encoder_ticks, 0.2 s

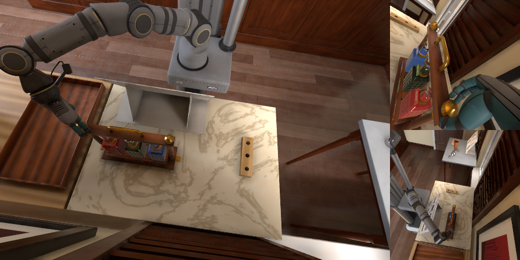R joints 48 54 10 39 29 86 -88, 515 -295 255, 0 0 -100, 71 70 0, 35, tips 12 15 104, 21 63 105, 5 63 105. Torso joints 574. Base. Camera 706 44 802, -39 2 -92, -13 99 8
2594,2662,2164,2491,2375,3023,1043,35,12,15,104,21,63,105,5,63,105,574,0,0,2048

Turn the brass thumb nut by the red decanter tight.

2595,2657,2164,2498,2376,3018,1046,30,12,20,104,20,58,105,5,59,105,574,0,0,2048
